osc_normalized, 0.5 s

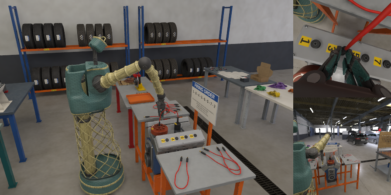R 677 -313 92, 0 -3 -100, 100 0 0, 15. Base. Camera -33 -2282 1128, 25 90 -37, 96 -27 -1

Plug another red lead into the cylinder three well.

[0.000, 0.006, -0.042, 0.000, 0.000, 0.000, 1.00, 0.000, 0.000, 0.000]
